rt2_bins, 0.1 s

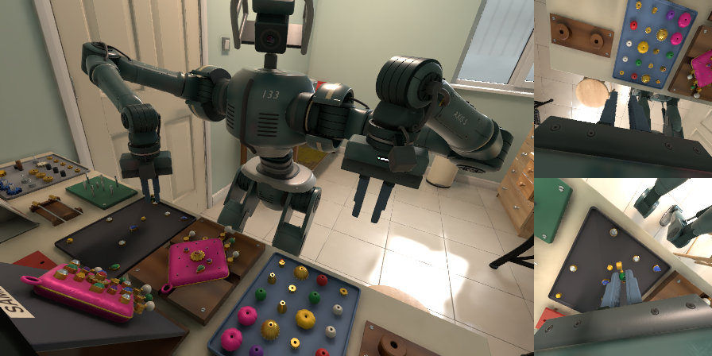R 388 -119 72, 0 0 -100, -78 62 0, 11. L 333 385 210, -1 -1 -100, 7 -100 1, 20. Base. Camera 740 411 451, -78 -43 -46, -51 86 7

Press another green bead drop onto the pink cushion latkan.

0 126 140 128 128 128 167 255 128 128 128 128 128 128 209 128 128 128
